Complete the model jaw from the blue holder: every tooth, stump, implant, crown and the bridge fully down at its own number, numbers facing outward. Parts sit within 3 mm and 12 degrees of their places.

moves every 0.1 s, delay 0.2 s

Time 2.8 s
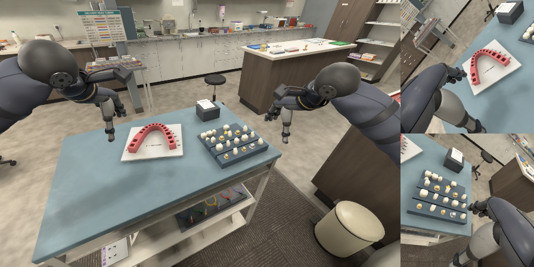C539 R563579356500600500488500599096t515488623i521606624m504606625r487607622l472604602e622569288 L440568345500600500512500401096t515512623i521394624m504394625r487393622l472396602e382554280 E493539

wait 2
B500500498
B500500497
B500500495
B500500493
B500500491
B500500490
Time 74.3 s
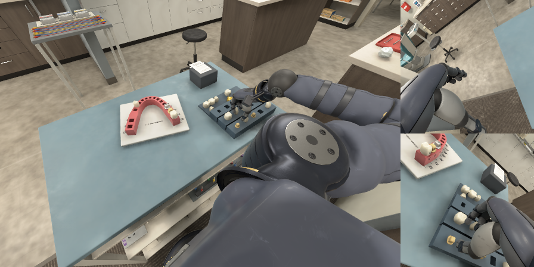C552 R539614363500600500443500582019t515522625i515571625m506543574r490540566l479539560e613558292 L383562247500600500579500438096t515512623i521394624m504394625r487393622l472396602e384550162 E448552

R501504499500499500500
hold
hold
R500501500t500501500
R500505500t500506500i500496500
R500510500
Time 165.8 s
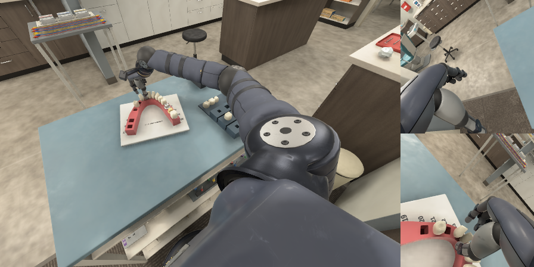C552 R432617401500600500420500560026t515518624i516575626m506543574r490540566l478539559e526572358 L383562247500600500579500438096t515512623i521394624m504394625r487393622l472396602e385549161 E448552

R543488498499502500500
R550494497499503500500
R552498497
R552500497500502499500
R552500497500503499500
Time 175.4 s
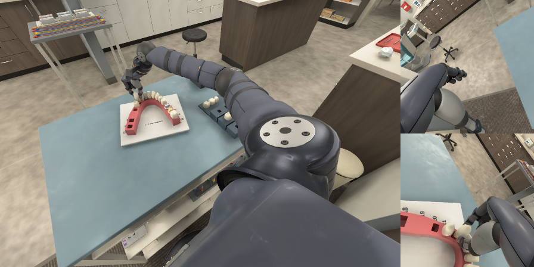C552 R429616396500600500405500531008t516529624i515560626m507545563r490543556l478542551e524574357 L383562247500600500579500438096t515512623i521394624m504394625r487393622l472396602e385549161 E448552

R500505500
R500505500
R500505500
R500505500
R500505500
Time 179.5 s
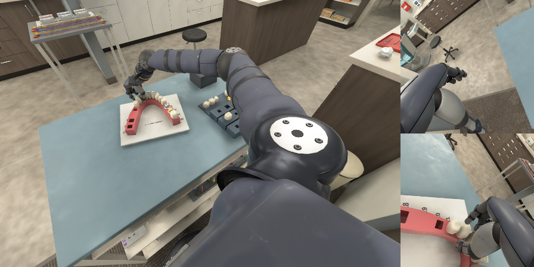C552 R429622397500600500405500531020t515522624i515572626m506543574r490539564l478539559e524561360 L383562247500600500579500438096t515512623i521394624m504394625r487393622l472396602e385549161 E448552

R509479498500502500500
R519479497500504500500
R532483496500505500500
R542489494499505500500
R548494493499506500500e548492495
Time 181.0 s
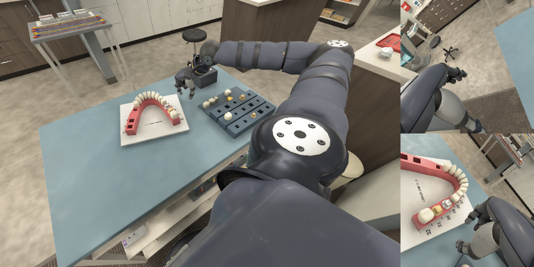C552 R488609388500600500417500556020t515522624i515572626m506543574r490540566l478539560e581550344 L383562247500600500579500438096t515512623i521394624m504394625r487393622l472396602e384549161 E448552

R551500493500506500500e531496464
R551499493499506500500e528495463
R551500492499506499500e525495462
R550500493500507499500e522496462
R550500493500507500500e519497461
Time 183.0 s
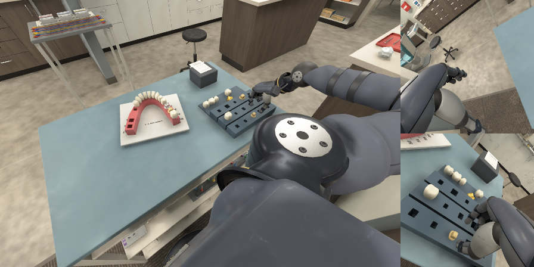C552 R560618378500600500439500579020t515522624i515572626m506543574r490540566l478539560e613547294 L383562247500600500579500438096t515512623i521394624m504394625r487393622l472396602e385549161 E448552

R500514500t500504500i501494500
R500512500i501494500
R500506500t500504500i501494500
Rt500504500i500494500
Rt500504500i500494500
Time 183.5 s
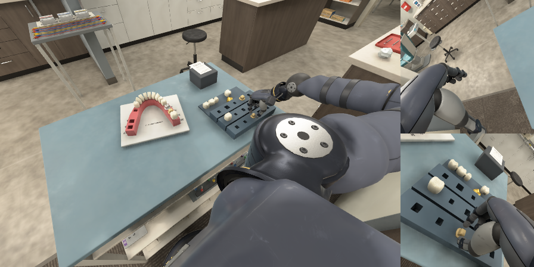C552 R559626378500600500439500579009t515529624i516562626m506543574r490540566l478539560e612548296 L383563247500600500579500438096t515512623i521394624m504394625r487393622l472396602e385550161 E448552

Rt499504500i500494500
Rt500502500i501496499
Rt501507498i502491497m500500498r500500499l501500499
Rt501513495i502487494m500500497r500500497l501500497
Rt502515495i502486494m500500497
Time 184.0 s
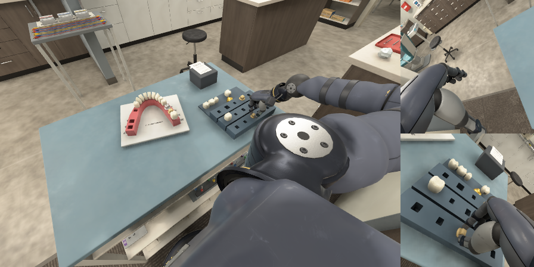C552 R559626378500600500439500579003t515532625i516557627m506543574r490540566l478539560e612548296 L383563247500600500579500438096t515512623i521394624m504394625r487393622l472396602e385550161 E448552

Rt501516495i502485494m500500497r500500497
R500495500m500500497r500500497l501500497
R500490500m500500497
R500486500t502515496m500500497r500500497
R500484500m500500497r500500497l500500498
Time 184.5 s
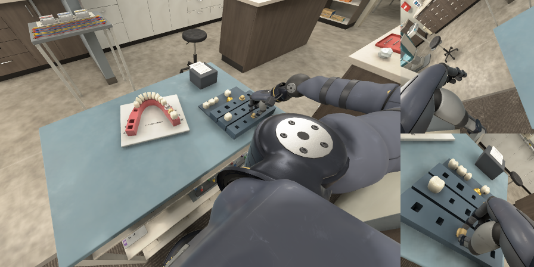C552 R559626378500600500439500579001t515533624i516555626m506543570r490540562l479539556e612548296 L383563247500600500579500438096t515512623i521394624m504394625r487393622l472396602e385550161 E448552

R499482500
R498479500500499500500m500500497r500501498l500500498e501498495
R494474500500496500500e500499498
R487470500500494500500e499497503
R474472501499493500500t503515495m500501498r499501499l500501499e498496511
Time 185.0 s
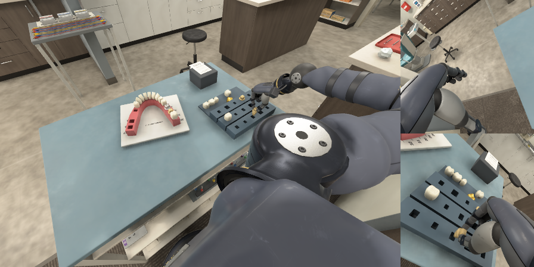C552 R559616378500600500439500579001t515533624i516556626m506544566r491540558l479539553e613546294 L383563247500600500579500438096t515512623i521394624m504394625r487393622l472396602e385550161 E448552

R461477502500492500500
R453487503500491500500
R449495503500491500500r500501499l500501499
R448499503500491500500
R448500503500491501500
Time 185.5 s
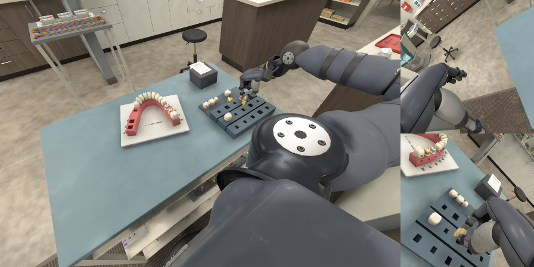C552 R543603379500600500428500569002t515533624i516556626m506545563r490541557l479540552e610544302 L383563247500600500579500438096t515512623i521394624m504394625r487393622l472396602e385550161 E448552

R448500502500491501500r500501499l500501500e481507539
R448499502500491500500e478509539
R448500503500491500500e473507540
R448500503500491500500e471507538
R448500502500491500500
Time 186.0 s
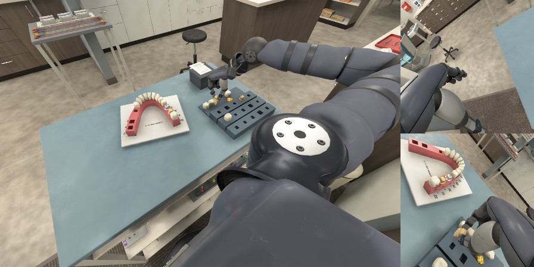C552 R513603380500600500417500556002t516533624i516556626m506545563r490542556l478542551e600546324 L383564247500600500579500438096t515512623i521394624m504394625r487393622l472396602e385550161 E448552

R448500502501491501500
R448500502501491501500
R448499502500491500500
R448500502500491500500
R448500503500491501500
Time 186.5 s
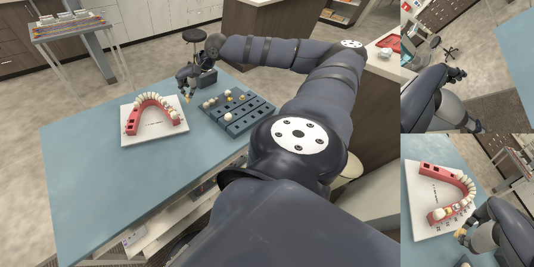C552 R484603381500600500408500540002t516533624i516556626m506545563r490543556l478542551e581550344 L383563247500600500579500438096t515512623i521394624m504394625r487393622l472396602e385550161 E448552

R449500502500491501500
R449500502501491500500e452503518
R448499502501491500500e449501515
R448499502501491501500
R451502502500491501500
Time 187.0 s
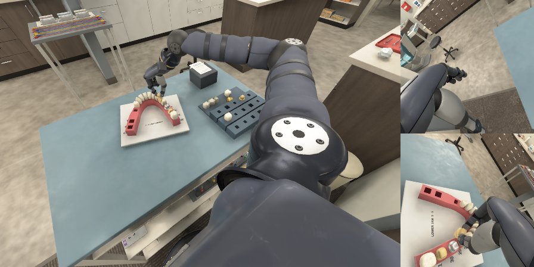C552 R455603383501600499403501523002t516533624i516556626m506545563r490543556l478542551e555554357 L383563247500600500579500438096t515512623i521394624m504394625r487393622l472396602e385550161 E448552

R455505502500492500500
R464510502501494500500
R475514501501496501500
R488518501500498501500
R497520500
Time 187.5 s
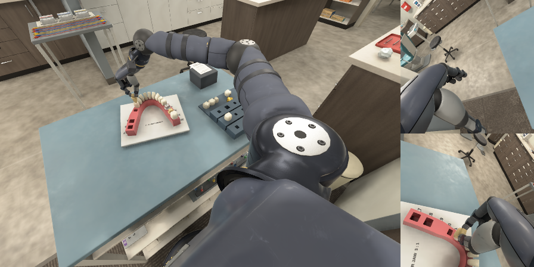C552 R430605384501600499400501508002t516533624i516556626m506545563r490543556l478542551e529557361 L383563247500600500579500438096t515512623i521394624m504394625r487393622l472396602e385550161 E448552

R501518500
R500513500
R500506500
hold
hold
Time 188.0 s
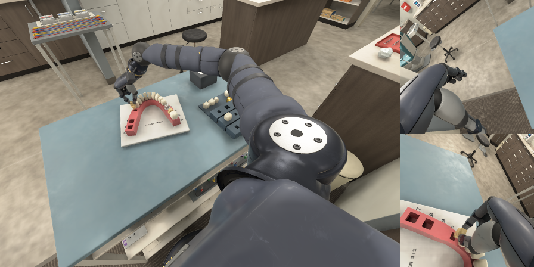C552 R426615384500600499400500506002t516533624i516556626m506545563r490543556l478542551e525561360 L383563247500600500579500438096t515512623i521394624m504394625r487393622l472396602e384550161 E448552

hold
R500501500t502516495i503484494
R500502501t502517494i503483493
R500502501t502518494
R500503501
R500505500
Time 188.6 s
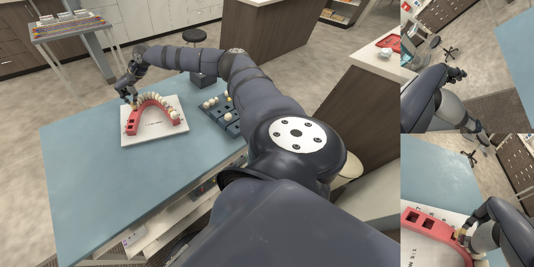C552 R426616384500600499400500506002t516533624i516556626m506545563r490543556l478542551e525562360 L383563247500600500579500438096t515512623i521394624m504394625r487393622l472396602e385550161 E448552

R500505500
R500505500e500498500
R500505500
R501504501
R501505500
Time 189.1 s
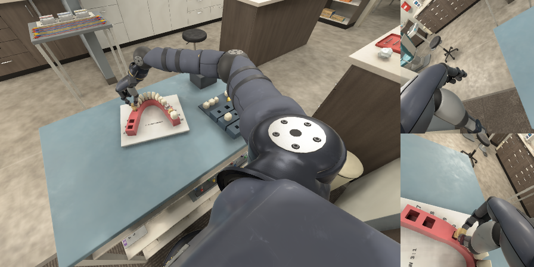C552 R426618384500600499400500506002t515533624i516556626m506545563r490543556l478542551e525562360 L383563247500600500579500438096t515512623i521394624m504394625r487393622l472396602e385550161 E448552

R500505500
R500505500
R500505500
R500505500
R500505500
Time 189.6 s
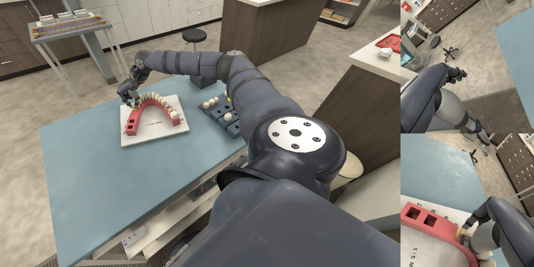C552 R426621385500600499400500506002t515533624i516556626m506545563r490543556l478542551e524563360 L383563247500600500579500438096t515512623i521394624m504394625r487393622l472396602e385550161 E448552

R500505500
R500505499
R500503499
hold
R500502500
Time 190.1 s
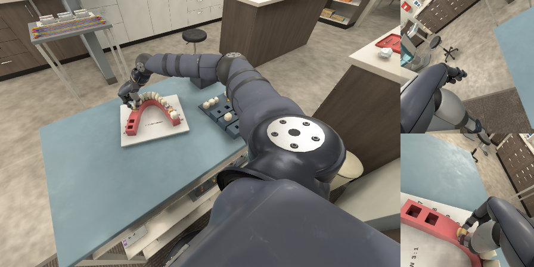C552 R426624385500600499400500506002t515533624i516555626m506545563r490543556l478542551e524564359 L383563247500600500579500438096t515512623i521394624m504394625r487393622l472396602e385550161 E448552

hold
R500500500
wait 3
Rt502515495i503485495
Rt501506498i501494498
Rt500499500i500501500
Rt500498500i499502500
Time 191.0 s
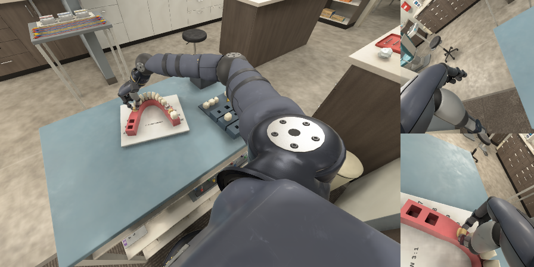C552 R426623385500600499400500506002t515533624i517556626m506545563r490543556l478542551e524564359 L383563247500600500579500438096t515512623i521394624m504394625r487393622l472396602e385550161 E448552

Rt500497500i499503500
Rt500496500i499504500
Rt500490500i499512499m500500502r500500503l501498502
Rt500490500i499514500m500499507r500499504l500499503
Rt500493500m500500505r500498507l501498506
Rm500500503l500500504
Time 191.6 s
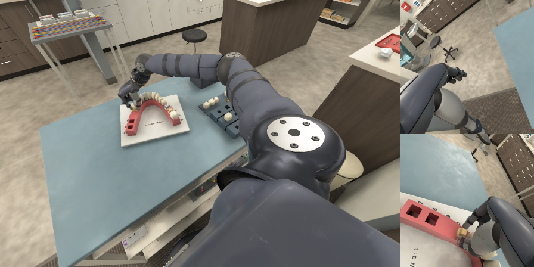C552 R426624384500600499400500506011t515527624i515562626m506545564r490543556l478542551e524564359 L383563247500600500579500438096t515512623i521394624m504394625r487393622l472396602e385550161 E448552

Rm500499504r500500504l500500502
Rr500500502l500500502
Rm500499504r500500502
hold
Rm500501502r500500502l500500501
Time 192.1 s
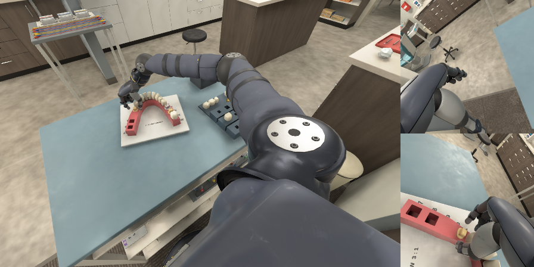C552 R426624385500600499400500506023t515520624i515573626m506543571r490541564l478540557e524564359 L383563247500600500579500438096t515512623i521394624m504394625r487393622l472396602e385550161 E448552

R500496500
R500492500
R501487500l501499501
R502484500
R508480501500502500500
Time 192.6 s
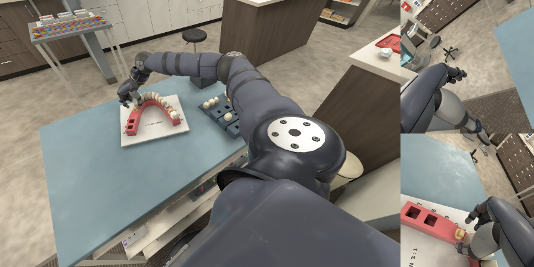C552 R426621385500600499400500506023t515520624i515573626m507544574r490541566l478540559e524564359 L383563247500600500579500438096t515512623i521394624m504394625r487393622l472396602e385550161 E448552

R516478503500505500500
R529481505500507500500
R541487508500508500500
R549493510500509500500
R552498510500510500500
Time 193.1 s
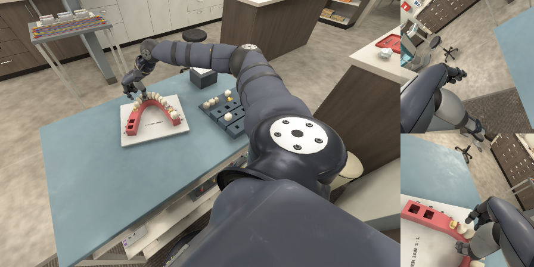C552 R436611386500600500401500514023t515520624i515573626m507544574r490541566l479539560e533559360 L383563247500600500579500438096t515512623i521394624m504394625r487393622l472396602e385550161 E448552

R553500510500510500500
R552500510499510499500
R552500510499510499500
R552500510500510500500
R553500510500510500500
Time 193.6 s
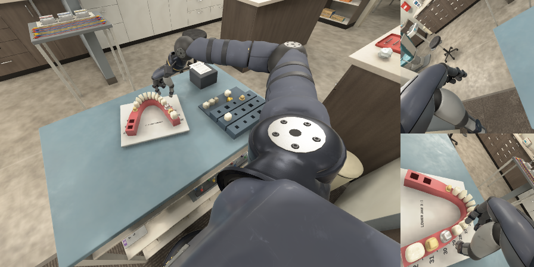C552 R465610392500600500406500533023t515520624i515573626m507544574r490541566l479539560e559556356 L383563247500600500579500438096t515512623i521394624m504394625r487393622l472396602e385550161 E448552

R553500510499509500500
R552500510499509500500
R552500510500510499500
R552500510500510499500
R552500510500510500500e526493477
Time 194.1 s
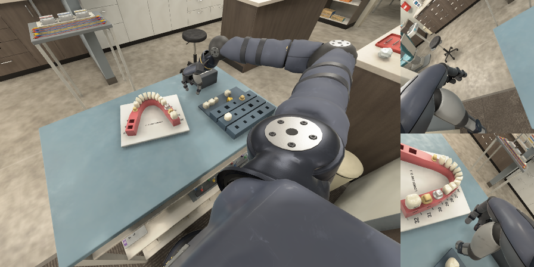C552 R494610398500600500413500550023t515520624i515573626m507544574r490541566l479539560e580550345 L383563247500600500579500438096t515512623i521394624m504394625r487393622l472396602e385550161 E448552

R552500510500510500500e524496477
R552500510500510500500
R552500510500510500500
R552500510500510499500
R550502510500509499500
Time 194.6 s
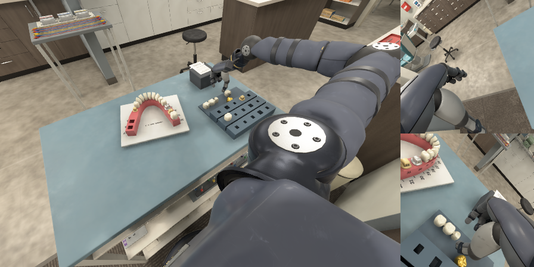C552 R523610404499600500425500566023t515520624i515573626m507544574r490541566l479539560e594546332 L383563247500600500579500438096t515512623i521394624m504394625r487393622l472396602e385550161 E448552

R548505509500509500500
R539509507500508500500
R529514505500506500500
R517515504500504499500
R507513502
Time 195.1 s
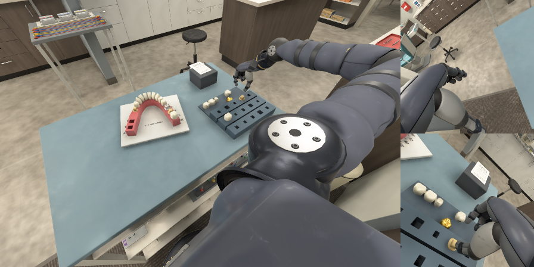C552 R548613408500600500437500577023t515520624i515573626m507544574r490541566l479539560e600544323 L383563247500600500579500438096t515512623i521394624m504394625r487393622l472396602e384550161 E448552

R502508500500501500500
R501503500
hold
hold
R500505499t500503500i500495500
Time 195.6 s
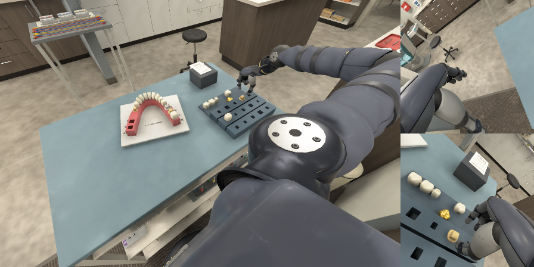C552 R552618409500600500439500580023t515520624i515573626m507544574r490541566l479539560e601544323 L383563247500600500579500438096t515512623i521394624m504394625r487393622l472396602e385550161 E448552

R500510498t500505500i500493500
R500513499t500505500i500492499
R500514499t500505500i501492499
R500514500t500504500i501493500
R500511500t500504500
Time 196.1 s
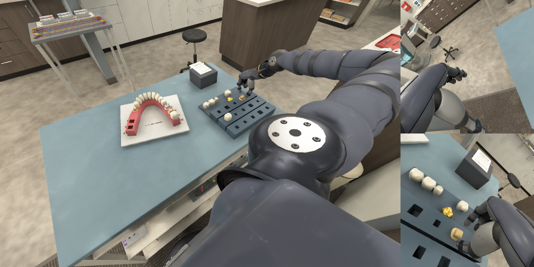C552 R552623409500600500439500580015t515525624i515566625m507544574r490541566l479539560e600545324 L383563247500600500579500438096t515512623i521394624m504394625r487393622l472396602e385550161 E448552

R500506500t500505500i500495500
Rt500505500i501494500
R500500499t500505500i501494500
Rt500503499i501496499
Rt501508497i501492496m500500498r500500498l500500498
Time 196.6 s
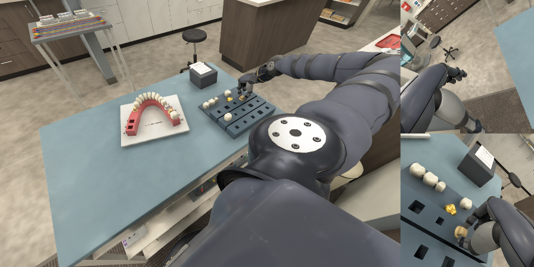C552 R552627409500600500439500580006t515530625i516559626m507544574r490541566l479539560e599546326 L383563247500600500579500438096t515512623i521394624m504394625r487393622l472396602e385550161 E448552

Rt501514495i502487494m500500497r500500497
Rt501515495i502486494m500500497l501500497
Rm500500497r500500497
R500499500m500500497r500500497l501501497
R500495500m500500497
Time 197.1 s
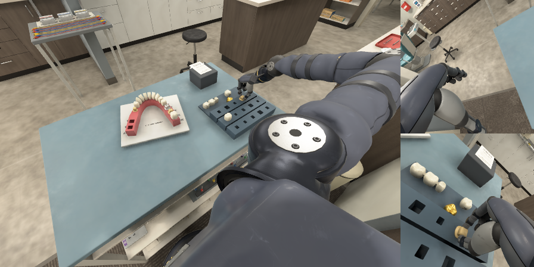C552 R552627408500600500439500580004t515531624i516557625m507544571r490541564l479539557e599546325 L383563247500600500579500438096t515512623i521394624m504394625r487393622l472396602e385550161 E448552

R500490500m500500497r500500497l500500498
R500486500t502514496m500500497r500500497l500500498e503502496
R500484500
R499481500500499500500m500500497r500501497l500501498
R499480499500498500500
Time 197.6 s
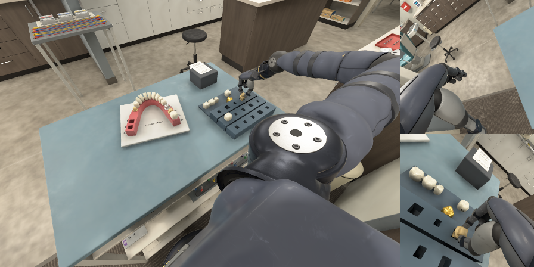C552 R552622409500600500439500580004t515531624i516557625m507544567r491540559l479540553e600545324 L383563247500600500579500438096t515512623i521394624m504394625r487393622l472396602e385549161 E448552

R495475498500496500500
R488470496500494500500m500501498r499501499l500501499
R475471492500492500500
R464476489499490500500
R456486486499490500500i502487495r500501499
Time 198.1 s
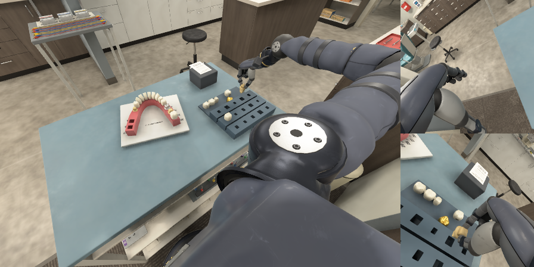C552 R548608407500600500434500575005t515531624i516557625m507545564r490542557l479541551e601544322 L383563247500600500579500438096t515512623i521394624m504394625r487393622l472396602e384550161 E448552

R452495485500490500500
R450499484500489500500
R450500484500489500500
R451500484500490501500
R451499484500490501500
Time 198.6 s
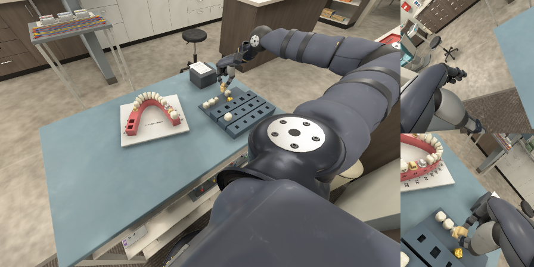C552 R522603399501600500420501560005t515531624i516557625m507545563r490543556l478541551e597544328 L383563247500600500579500438096t515512623i521394624m504394625r487393622l472396602e385550161 E448552

R451500484500490500500
R451500484500490500500
R451500483500489500500
R451500484500489501500
R451500484500490501500
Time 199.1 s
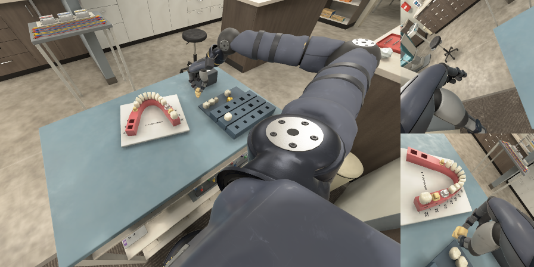C552 R495603390500600500410500543005t515531624i516557625m507545563r490543556l478541551e587547340 L383563247500600500579500438096t515512623i521394624m504394625r487393622l472396602e385550161 E448552

R451499484500490500500
R450499484500490500500e463508522
R450500484500490500500e462507519
R451500484500490501500e460506517
R451500483500490501500e457506515
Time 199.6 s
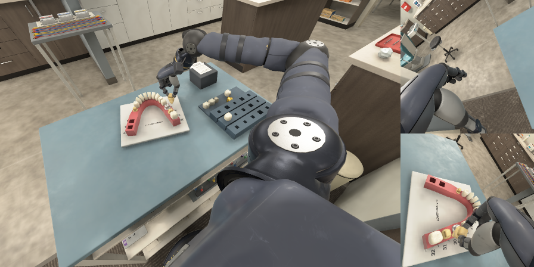C552 R467603381500600500403500524005t515531624i516557625m507545563r490543556l478541551e569553352 L383563247500600500579500438096t515512623i521394624m504394625r487393622l472396602e385550161 E448552

R451499484501490500500e457506512
R452500484501489500500e454505510
R454503484500490501500
R457505486500491501500
R466509489500493500500
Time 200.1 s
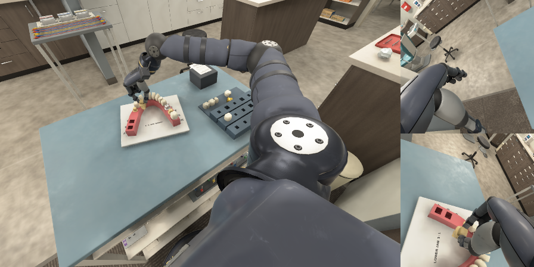C552 R440603372500600500400500504005t515531624i516557625m507545563r490543556l478541551e545556360 L383563247500600500579500438096t515512623i521394624m504394625r487393622l472396602e385549161 E448552

R477515492500495500500
R489519496
R498520499500499501500
R501517500
R501513500
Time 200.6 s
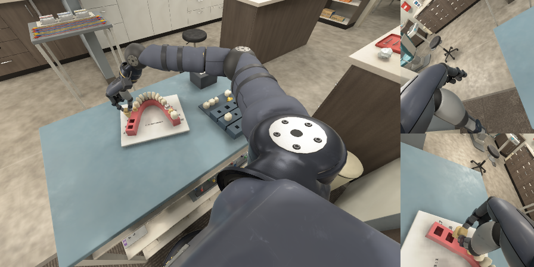C552 R426611368500600500400500494005t515531624i516557625m507545563r490543556l478541551e529560360 L383563247500600500579500438096t515512623i521394624m504394625r487393622l472396602e385550161 E448552

R500507500
hold
hold
hold
hold
hold
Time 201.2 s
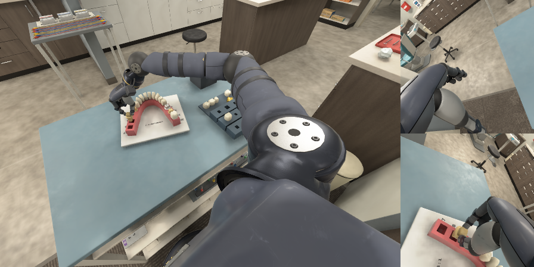C552 R427615367500600500400500494005t515531624i516557625m507545563r490543556l478541551e529563360 L383563247500600500579500438096t515512623i521394624m504394625r487393622l472396602e385550161 E448552

R500500501t503516495i503485494
R499501502i503484494
R499503501
R500505500t502517495
R500505500
R500505500
R500505500
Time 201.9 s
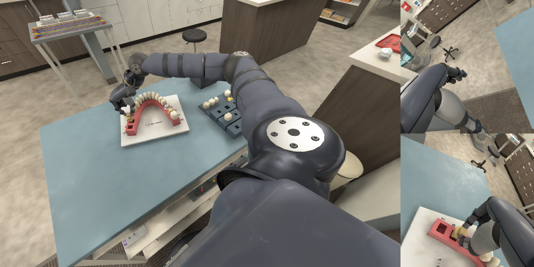C552 R426617368500600500400500494005t516531624i517557625m507545563r490543556l478541551e529564360 L383563247500600500579500438096t515512623i521394624m504394625r487393622l472396602e385550161 E448552

R500505500
R500505500
R501505500
R501505500
R500505500
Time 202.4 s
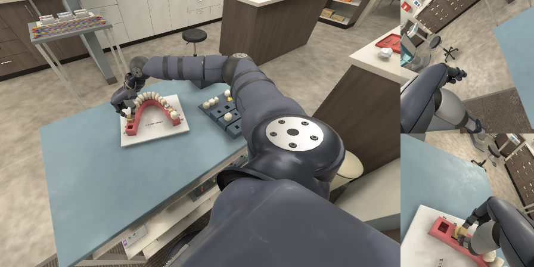C552 R426620368500600500400500494005t516532624i517557625m507545563r490543556l478541551e528565359 L383563247500600500579500438096t515512623i521394624m504394625r487393622l472396602e385550161 E448552

R500505500
R500505500e500499500
R500505500e500499500
R500504500e499500500
R500504499
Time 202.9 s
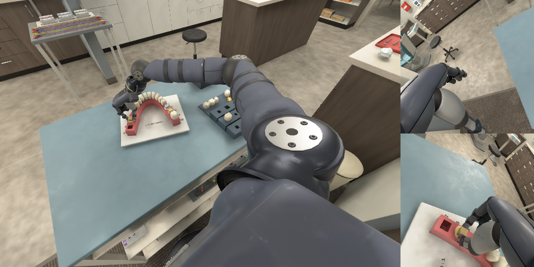C552 R426623368500600500400500494005t516532624i517557625m507545563r490543556l478541551e528566359 L383563247500600500579500438096t515512623i521394624m504394625r487393622l472396602e385550161 E448552

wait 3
Rt501508498i501492497
Rt500501500i500500501
Rt500499500i500502500
Rt500497500i500503500
Rt500496500i500503499
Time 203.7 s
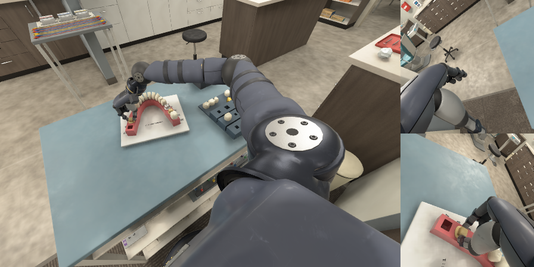C552 R426624368500600500400499494006t516531624i516559626m507545563r490543556l478541551e528566359 L383563247500600500579500438096t515512623i521394624m504394625r487393622l472396602e385550161 E448552

Rt500492500i499510500m500500502r500499502l500499502
Rt500485500i499519500m500498506r500497503l501497503
Rm500499504r500498506l500498505
Rt500493500m499500506r500499504
Ri500503500m499500506r500500503l500500502
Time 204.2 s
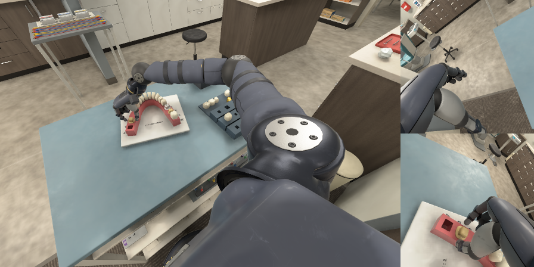C552 R426624368500600500400500494024t515519624i516573626m507544567r490541559l479539553e528566359 L383563247500600500579500438096t515512623i521394624m504394625r487393622l472396602e385550161 E448552

Rr500500502l501500502
Rm500499503r500500502
R500497500r500500502
R501492500m500500501r500500502l500500502
R501487500r500500502
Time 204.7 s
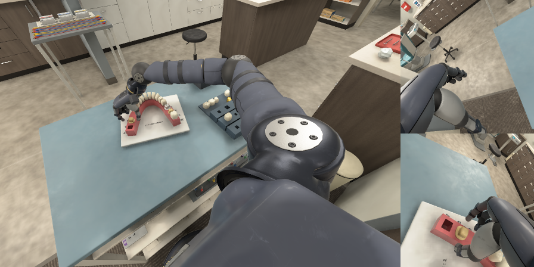C552 R426624368500600500400500494031t515515624i515579626m506543573r490540563l479539557e528566359 L383563247500600500579500438096t515512623i521394624m504394625r487393622l472396602e385550161 E448552

R500484500r500500502
R504482502500502499500
R510479506500504499500
R520479511500505500500
R532484516500507500500
